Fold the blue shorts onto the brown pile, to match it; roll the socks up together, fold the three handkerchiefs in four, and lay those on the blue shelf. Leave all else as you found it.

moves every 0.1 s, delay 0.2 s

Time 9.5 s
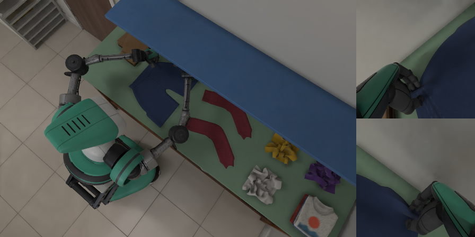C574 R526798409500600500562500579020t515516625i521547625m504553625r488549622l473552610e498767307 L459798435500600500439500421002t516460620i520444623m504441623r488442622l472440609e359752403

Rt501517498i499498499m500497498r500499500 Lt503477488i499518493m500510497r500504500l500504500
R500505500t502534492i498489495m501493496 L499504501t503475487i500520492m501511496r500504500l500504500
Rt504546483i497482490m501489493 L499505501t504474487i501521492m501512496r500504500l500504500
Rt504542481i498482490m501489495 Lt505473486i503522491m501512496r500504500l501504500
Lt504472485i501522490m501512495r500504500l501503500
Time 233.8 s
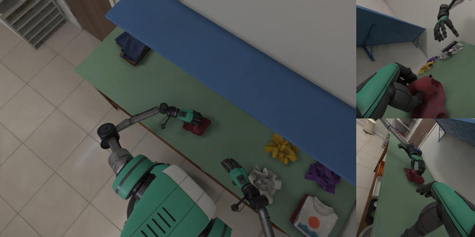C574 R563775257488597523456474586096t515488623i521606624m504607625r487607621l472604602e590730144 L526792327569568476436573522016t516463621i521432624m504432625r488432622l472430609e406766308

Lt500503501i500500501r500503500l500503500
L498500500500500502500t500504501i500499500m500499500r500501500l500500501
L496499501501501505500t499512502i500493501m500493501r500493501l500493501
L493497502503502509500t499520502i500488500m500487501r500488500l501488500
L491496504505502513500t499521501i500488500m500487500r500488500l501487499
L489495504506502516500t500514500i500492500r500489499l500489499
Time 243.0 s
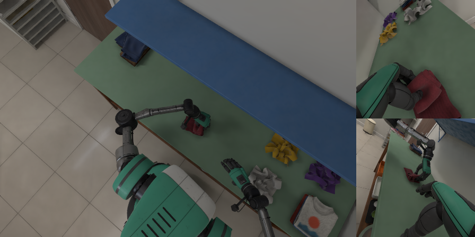C574 R563775257488596523456474586096t515488623i521606624m504607625r487607621l472604602e590730144 L532796326496600502409496541008t519462622i524439626m505439625r487443623l472444609e431757324

L499502499
hold
Li495526489m500514494
hold
Ll500501500
Lt501465481r501504499
L498500499499500498500
L498495500498500495500
L497489500496499491500
L497483501495499487500
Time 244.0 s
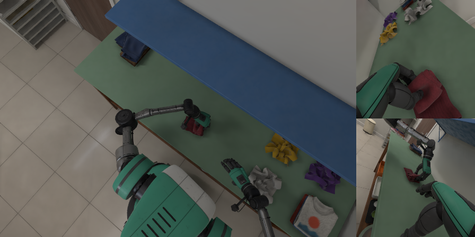C574 R563775257488596523456474586096t515488623i521606624m504607625r487607621l472604602e590730144 L531796326498600501409498541007t520462623i525439626m504440626r487445623l472446609e429757324

L496482501494499485500
L495484502494499485500
L493486503493498485500
L491487504493498484500t500465481
L488491504494498484500m500514494
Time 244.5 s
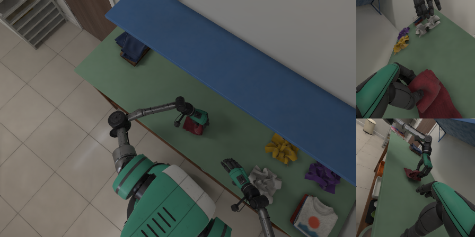C574 R563775257488596523456474586096t515488623i521606624m504607625r487607621l472604602e590730144 L530788327521597492410522538007t521461623i525439627m504440626r487445623l472446609e418756320

L486495505494498485500
L484499507494498485500t500465481l500501500
L481502509494498485500i494527488
L478505509494497485500
L478506509494497486500r500503499
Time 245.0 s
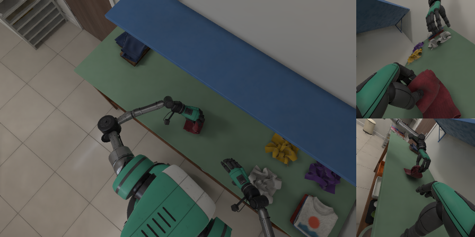C574 R563775257488596523456474586096t515488623i521606624m504607625r487607621l472604602e590730144 L525784329544588483418547532007t521461622i525438627m503440626r487445623l472446609e408756315

L479507509496498488500i497529488
L481508508497499490500r500503499e492515484
L483510507497499493500t501466481e496521484
L485511506497499494500m502515493e498522484
L489509504498500496500r501503499l500501500e501519488
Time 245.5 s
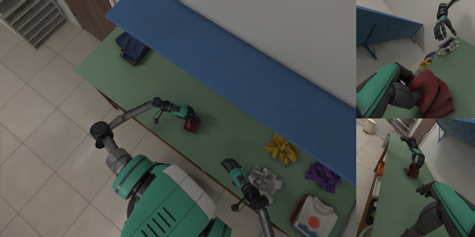C574 R563775257488596523456474586096t515488623i521606624m504607625r487607621l472604602e590730144 L515786333564574479430567524006t519460622i521437627m503440626r487446623l472447609e400759307

L492506503499500497500e501514490
L496504501
L498502501500500499500
hold
hold
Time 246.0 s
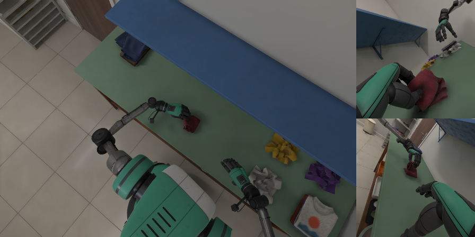C574 R563775257488596523456474586096t515488623i521606624m504607625r487607621l472604602e590730144 L510790336569569477435573522006t520460622i521437627m504440627r487446623l472448609e399767301

hold
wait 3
L501499500501502499500
L502499500502505499500
L503499500503508498500
L503500501504510498500t501466481
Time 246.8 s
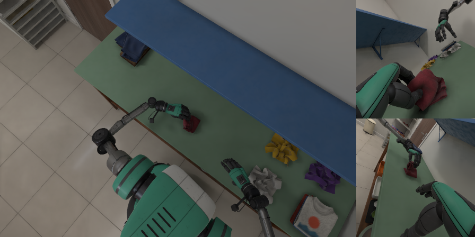C574 R563775257488597523456474586096t515488623i521606624m504607625r487607621l472604602e590730144 L510790336569568476436573524006t520459622i521437627m504440627r487446623l472448609e401768302

L503500501505511498500
L503499501505512498500r500503499
L503499500504511498500i499531487
L503499500503509498500
L502500500503507499500
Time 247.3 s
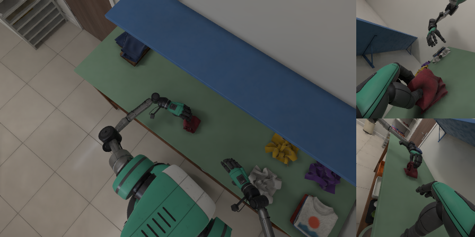C574 R563775257488597523456474586096t515488623i521606624m504607625r487607621l472604602e590730144 L512790336567568470443573539006t520459622i521436627m504441627r487447623l472448609e408771305

L502499500502505499500
hold
hold
hold
L499500500500500500500i500530487
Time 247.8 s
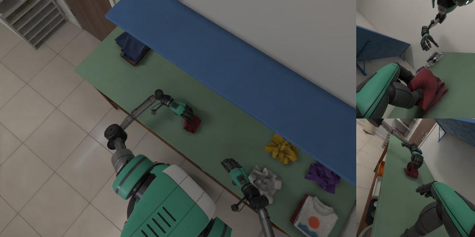C574 R563775257488597523456474586096t515488623i521606624m504607625r487607621l472604602e590730144 L513790335564568465450572548005t521459622i519437627m504441626r487448623l472448609e413772308

Lt498477489i501522491m500508495r500497500l499495501
Lt495499499i501506497m500497498r500492499l499489501
Lt494515502i499494498m500490499r500480500l500482500
Lt494518502i499493498m501490499r501484499l501488499
Lt495517501i500492499m501492499r501489499l501493499
Li500496500m500497500r500498499l501495500
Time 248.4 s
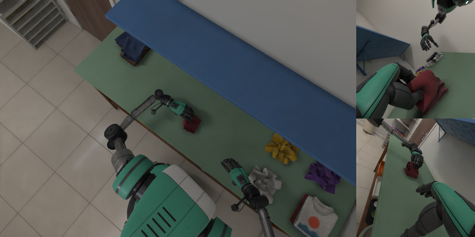C574 R563775257488597523456474586096t515488623i521606624m504607625r487607621l472604602e590730144 L513790335564568465450572548014t518465623i521435626m504436626r487438622l471437610e413772308

Lt499502500i500499500
Lt501498500i500501500r500501500
Lt501496500i500501500r500502500l500501500
Lt501492499i500503500m500501500r500505500l500504500
Lt501488498i500505499m500503499
Lt501489498i500505499m500503499r500504500l500504500
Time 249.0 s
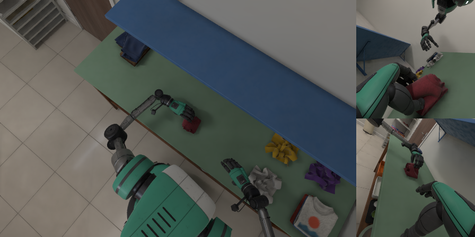C574 R563775257488597523456474586096t515488623i521606624m504607625r487607621l472604602e590730144 L513790335564568465450572548034t515478624i521429625m504429625r487429621l473427610e413772308

Lt500495499r500503500
Lt500500501i500501500m500502500l500503500
Lt500502501i500500501r500502500
L498499501501500502500t500505501i500497501m500498501r500498501l500498500
L495499502502499506500t500516502i500487502m500487502r500486502l500489501
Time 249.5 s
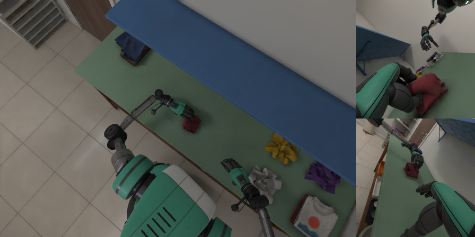C574 R563775257488597523456474586096t515488623i521606624m504607625r487607621l472604602e590730144 L513790335564568465450572548021t515469623i521433625m504432625r487435621l473433610e413772308

L492499504503497510500t500526501i500477501m500477501r500476501l498475499
L490499505504496514500t500526500i500477500m500478500r501479500l499475497
L490497505504495517500m500486499r500486499l501484496
L492494504504496518500t500507499i500495499r500491499e489475508
L494492503505496518500i500499499r500495499
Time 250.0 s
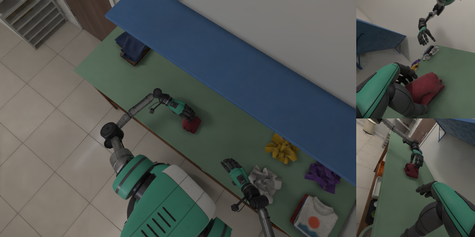C574 R563775257488597523456474586096t515488623i521606624m504607625r487607621l472604602e590730144 L509790338554579471437560549073t515496625i521409626m504409626r488412623l471407608e410768309

L496490503506497517500
L498487501507497517500
L499483500508497516500
L500480499509497515500
L502479498509498515500
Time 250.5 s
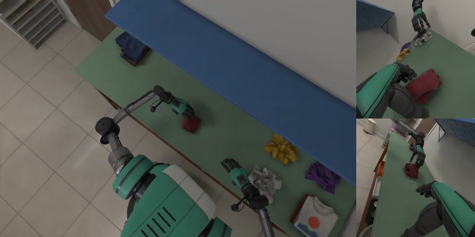C574 R563775257488597523456474586096t515488623i521606624m504607625r487607621l472604602e590730144 L505785339525596485418529549079t515500624i521406625m504406626r488406622l473404607e407755314

L505479498508498513500
L507480497507498511500
L506484497505498509500
L505488497504498507500
L503492498502499504500
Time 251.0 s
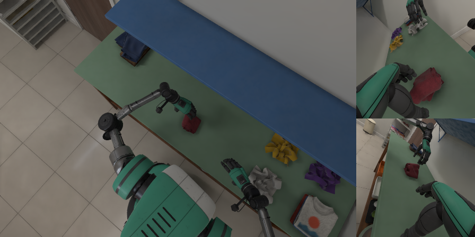C574 R563775257488597523456474586096t515488623i521606624m504607625r487607621l472604602e590730144 L507776339505600498413505548079t515500624i521406625m504406626r488406622l473404607e412752318

hold
hold
L501501499t500499500i500501500
L505502495500500501500t500495500i500506500m500505500r500504500l500504502
L510504490
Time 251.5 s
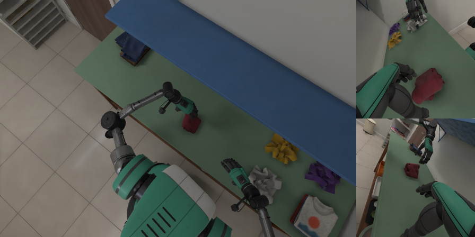C574 R563775257488597523456474586096t515488623i521606624m504607625r487607621l472604602e590730144 L507774338500600501412500547079t515500624i521406625m504406626r488406622l473404607e415752320

L514508487501499502500t500495500i500506500m500505500r500505500
L517513485501498502500t500495500i500504500m500505500r500505500l500504501
L516517487501498502500m500501500r500505500l500504501
L513520490501498501500t500484499i500508500m500504499
L508524494t500497500i500502500m500501500
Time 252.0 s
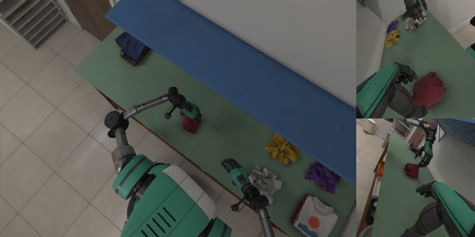C574 R563775257488597523456474586096t515488623i521606624m504607625r487607621l472604602e590730144 L514778333497600502411496545065t515493624i521414625m504413626r488412622l473411609e419754321

L505526496t500502500i500499500m500502500e499505498
L503525498500500500500
L501521500
L500516500
L499512500t500501500
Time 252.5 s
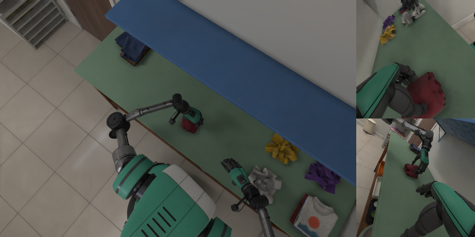C574 R563775257488597523456474586096t515488623i521606624m504607625r487607621l472604602e590730144 L517790330495600502410495544060t515490624i521416625m504415625r488414622l473412609e420758321

L500507500
hold
hold
hold
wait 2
L500501500
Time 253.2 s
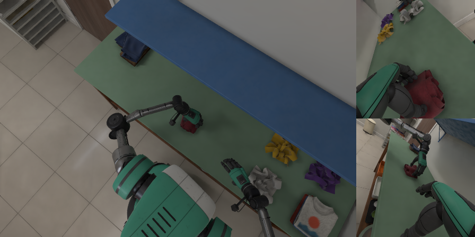C574 R563775257488597523456474586096t515488623i521606624m504607625r487607621l472604602e590730144 L517795330495600502410495544062t515492624i521416625m504415625r488414622l473412609e420759320

Lt500499500
L499502500
hold
Lt501499501
hold
L500501500
hold
L500502500i500501500r500502500l500503500
Lt500496500i500504500m500502500r500506500l500507500
Lt500491499i500506500m500503500
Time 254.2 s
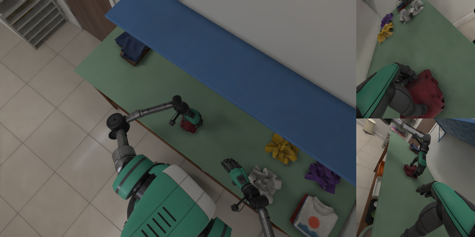C574 R563775257488596523456474586096t515488623i521606624m504607625r487607621l472604602e590730144 L517795330495600502410495544061t515491625i521416625m504415625r488415622l473413609e419759320

Lt500488499i500506500m500504500r500504500
Lt500491499i500505500m500504500r500504500l500503500
Li500505500m500505500r500506500l500505500
Lt501482497i500511499m500508499r500506500l500506500
Lt503467491i500518496m500512497r500506500l500505500
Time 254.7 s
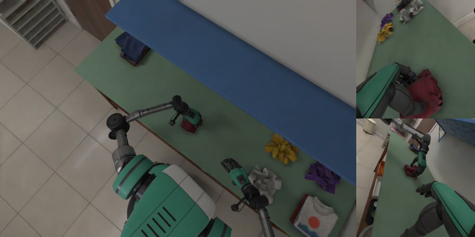C574 R563775257488597523456474586096t515488623i521606624m504607625r487607621l472604602e590730144 L517795330495600502410495544048t515484624i521423625m504420625r488422622l473421609e419759319

L501501500t504461486i499522494m500514497r500505500l500505500
Lt504469487i499519494m500513497r500507500l500507500
L500502499t503476489i499518494m500511498r500507500l500507500
Lt503476489i500520494m500510498r500507500l500506500
L500501500t503475488i500520494m501510498r500506500l500505500
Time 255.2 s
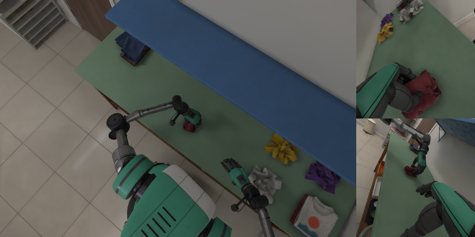C574 R563775257488597523456474586096t515488623i521606624m504607625r487607621l472604602e590730144 L517796330496600502410495544013t516462620i520434624m504433623r488432622l472430609e419759319

Lt503473487i499521493m501511497r500505500l500504500
L501502500t503472487i499522493m501512497r500505499l500504500
Lt503471486i499522492m500512496r500505499l500503500
L500502500i499523492m500512496l500503500
Lt503469485i498524491m500513496r500505499l500503500
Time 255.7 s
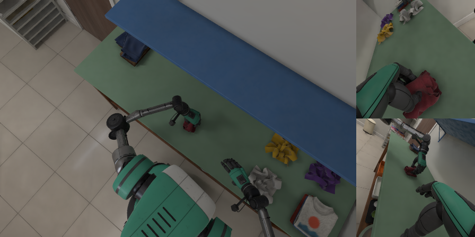C574 R563775257488596523456474586096t515488623i521606624m504607625r487607621l472604602e590730144 L517796330496600502410495544012t517463621i521436625m504436625r488438622l472438609e419759319

hold
L500501501t504468484i501525490m501513495r500505499l500502500
L500502501
Lt503467483m501513495r500505499l500502500
L500502500i492523491m501514495
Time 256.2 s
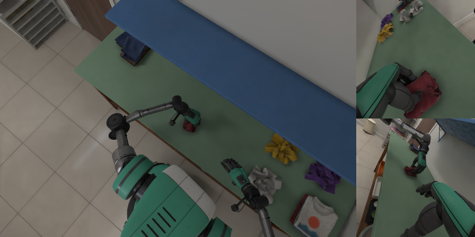C574 R563775257488596523456474586096t515488623i521606624m504607625r487607621l472604602e590730144 L517795330496600502410495544011t518464622i528439625m504438625r487441622l472442609e420759320

Lt502465482
Li493524490r501504499
Lt504465482i499526489m500514494r501504499l500501500
Lr501504499
hold
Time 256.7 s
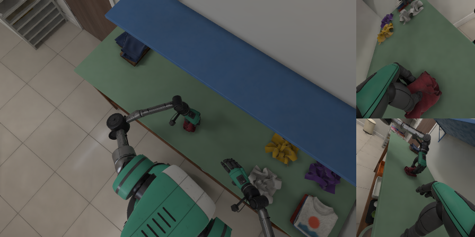C574 R563775257488596523456474586096t515488623i521606624m504607625r487607621l472604602e590730144 L517795330496600502410495544010t517463622i517437626m504439626r487443622l472443609e420759320

L499501500t502464481m501514494r500504499l501501500
Li492524490r500504499
L499502500
Ll500501500
Li495526489m500514494r501504499
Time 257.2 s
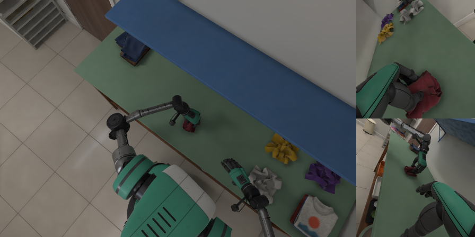C574 R563775257488596523456474586096t515488623i521606624m504607625r487607621l472604602e590730144 L517795330496600502410495544010t519464623i524438626m504439626r487444623l473445609e420759320

Lt502464481
L500502500t502463481
Li494526489l500501500
Lt502462480m501515494r500504499
Li495527488
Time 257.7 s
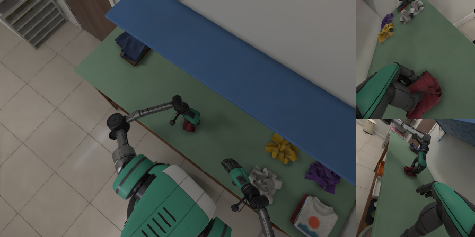C574 R563775257488596523456474586096t515488623i521606624m504607625r487607621l472604602e590730144 L517795330496600502410495544010t519464623i526439626m503440626r487444623l473446609e420759320

Li499529488r500504499
L500501501l500501500
L499496501499499498500t503462480r501504499
L499490502498498496500
L498482503497496492500i500529487m502515493r501504499
L497475502496495490500t503462479i500530487l500501500
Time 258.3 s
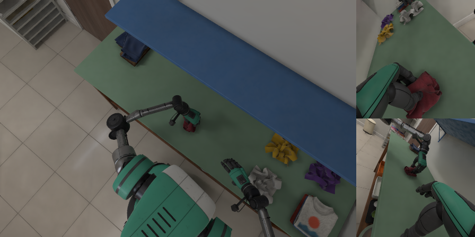C574 R563775257488596523456474586096t515488623i521606624m504607625r487607621l472604602e590730144 L517794330497600502410496544009t518464623i520438627m502441626r487446623l472447609e419759319

L494471501496494490500r500504498
L492470500496493490500m503515493
L489471500496492491500t503461479
L488472501497492491500
L487473501497491492500r501504499
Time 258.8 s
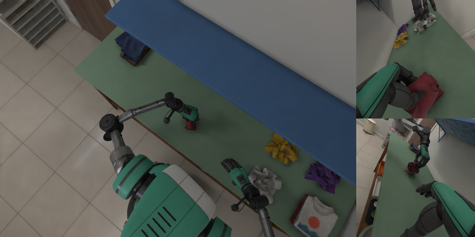C574 R563775257488596523456474586096t515488623i521606624m504607625r487607621l472604602e590730144 L515781331514599495407515534009t518463623i521438627m503441627r486447623l472448609e408753316

L487474501498490492500r502508496
L486474501498490492500r502509496
L485474501498490493500
L486477501499490494500
L488480502499491495500
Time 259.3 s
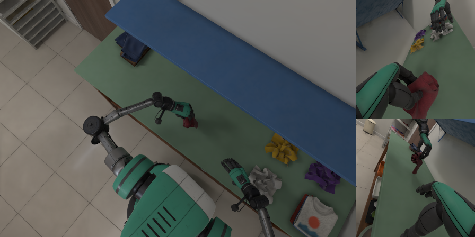C574 R563775257488596523456474586096t515488623i521606624m504607625r487607621l472604602e590730144 L509768331528596495406528520009t518463624i521437627m504440627r487448622l472448609e396740311

L490485503499492496500
L493489503499494496500
L496495502
L498498500
hold
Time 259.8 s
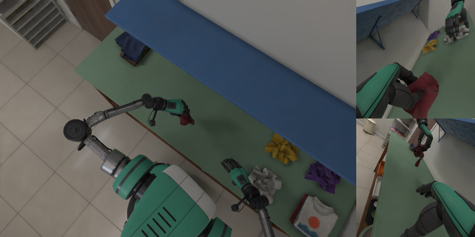C574 R563775257488596523456474586096t515488623i521606624m504607625r487607621l472604602e590730144 L504758332537593498407537506009t518463624i521437627m504441627r487449622l472448609e389716301

hold
hold
hold
hold
L500500500500499500500
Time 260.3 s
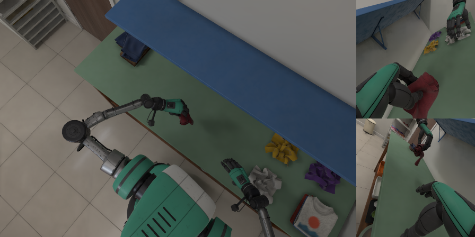C574 R563775257488596523456474586096t515488623i521606624m504607625r487607621l472604602e590730144 L503758332537593498407537505009t518463624i521437627m504441627r487449622l472448609e389715301

hold
hold
hold
hold
L497492501500497499500
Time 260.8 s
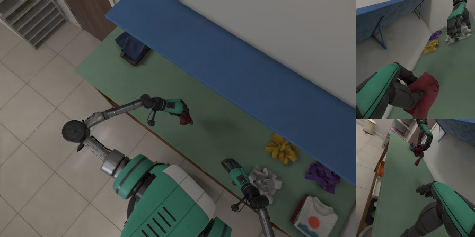C574 R563775257488597523456474586096t515488623i521606624m504607625r487607621l472604602e590730144 L503758332537593498407537505009t518463624i521437627m504441627r487449622l472448609e389715301

L495483502500495498500
L491472502501491497500e492486481
L489466502501489496500e489489477
L488462503501488496500e489490475
L489462504500488496500e491492477
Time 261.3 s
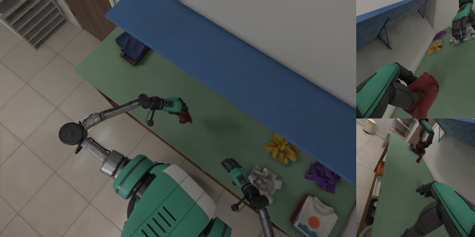C574 R563775258488596523456474586096t515488623i521606624m504607625r487607621l472604602e590730144 L501750333540592502408540497009t518463624i521437627m504441627r487449622l472448609e385710294

L489462504500488496500e492493478
L489461505501488496500
L489462505501488496500
L490463505501488496500e497491482
L491462505501488496500e498491483
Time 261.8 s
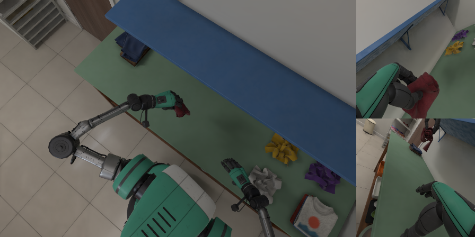C574 R563775258488596523456474586096t515488623i521606624m504607625r487607621l472604602e590730144 L496732336544589511413546480009t517463624i521437627m504441627r487449622l472448609e382707284

L491461506501488497500
L491461507501489497500
L491460507502490497500
L492460506502491497500
L492460506502491498500e505489492
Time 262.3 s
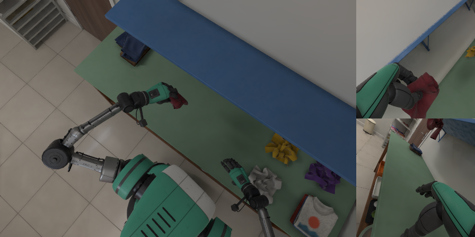C574 R563775257488597523456474586096t515488623i521606624m504607625r487607621l472604602e590730144 L491712339546586521422551464009t517463624i521438627m504441627r487449622l472448609e381700275

L492460507502491498500
L492461508502491497500e506489496
L492461508502490497500e506488497
L492462507502490497500m501516492
L493463507502490498500e508488498
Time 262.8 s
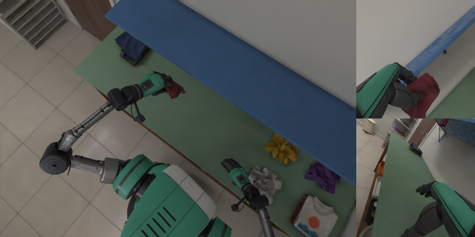C574 R563775257488597523456474586096t515488623i521606624m504607625r487607621l472604602e590730144 L486690343545583532431556453009t516463624i521438627m504440627r487449622l472448609e384693271

L493464509502491498500
L495464513501491498500e510488506
L497463517501492498500e514485510
L501463523502492498500e518483516
L505465528502492498500e523480516
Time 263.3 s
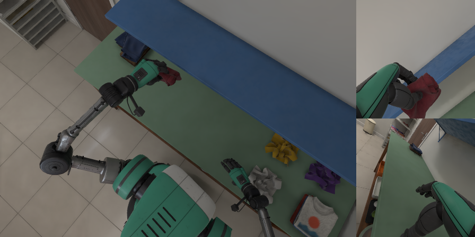C574 R563775257488596523456474586096t515488623i521606624m504607625r487607621l472604602e590730144 L483671348542581541442559444009t516464624i522438627m506440627r487448622l472448609e389686273

L510471530502492499500e525480517
L514479530502492499500e524485519
L517489529e521490521
L519498529501497499500e519495522
L522505531e520497523
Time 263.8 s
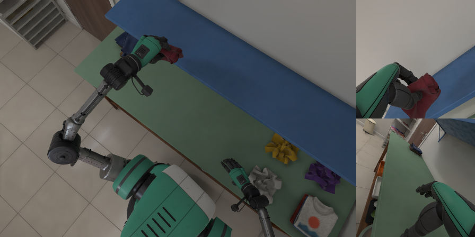C574 R563775257488597523456474586096t515488623i521606624m504607625r487607621l472604602e590730144 L486657361538580547450560438009t516464624i522438627m506440627r487448622l472448609e399679280

L524509532501499499500
L525511532t505460478
L524512531e521501523
L521516528502500498500
L518522526
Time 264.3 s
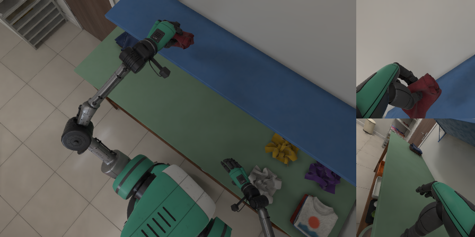C574 R563775258488597523456474586096t515488623i521606624m504607625r487607621l472604602e590730144 L497659377537579548451561437009t516464624i522438627m506440627r487448622l472448609e411676292

L517525524503500498500
L518526523503500498500
L517523521503500497500
L515518519503500497500e510507514
L512512516
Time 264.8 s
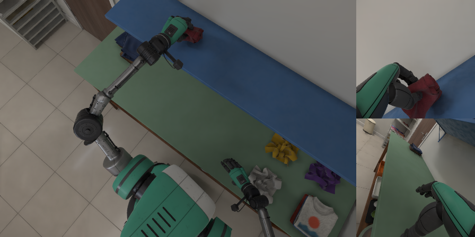C574 R563775257488597523456474586096t515488623i521606624m504607625r487607621l472604602e590730144 L509671392539577551453564440009t516464624i522438627m506440627r487448622l472448609e419679301

L508508512
L504503506501499499500
hold
hold
hold
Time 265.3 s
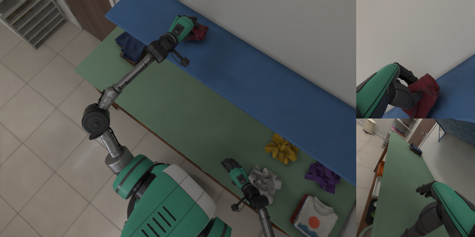C574 R563775258488597523456474586096t515488623i521606624m504607625r487607621l472604602e590730144 L514676398541575552454566441009t516464624i522438627m506440627r487448622l472448609e422680305

hold
hold
hold
hold
L499499500
hold
hold
L500499500
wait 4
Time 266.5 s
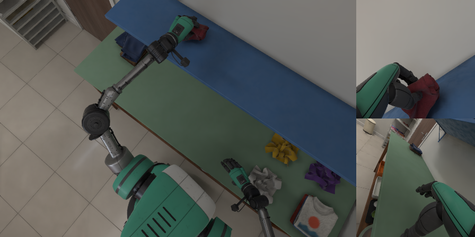C574 R563775257488597523456474586096t515488623i521606624m504607625r487607621l472604602e590730144 L514676398541574553455567441009t516464624i522438627m506440627r487448622l472448609e423680305

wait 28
L499501499502500499500
L497504497503500498500
L495506494503500497500
L494507492504500497500e485503495
L494507492504500497500e484505497
L495506493503500497500e486506498
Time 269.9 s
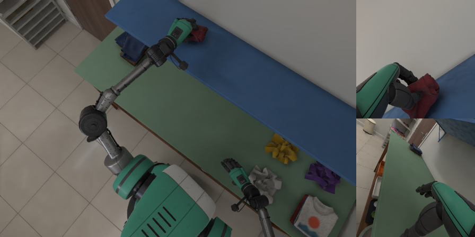C574 R563775257488597523456474586096t515488623i521606624m504607625r487607621l472604602e590730144 L513678397543571555456570444009t516464624i522438627m506440627r487448622l472448609e420680303

L496504494502500498500e490504497
L497503495502501499500e493503498
hold
hold
hold
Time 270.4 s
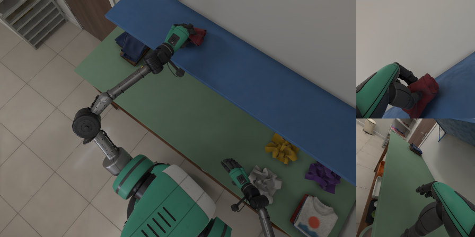C574 R563775257488597523456474586096t515488623i521606624m504607625r487607621l472604602e590730144 L511680394546567558458574448009t516463624i521438627m506440627r487448622l472448609e414682302

hold
Lt504464481i498527488m499514493r501505497l500499500
Lt502482492i499513494m498504496r501495499l498491501
Lt500506500i499496498m499491498r500482501l499484501
Lt499516500i499489498m500487498r500480500l500482500
Lt500518501i499488499m500488499r501485498
Lt500515500i500490499r501492498l501492499
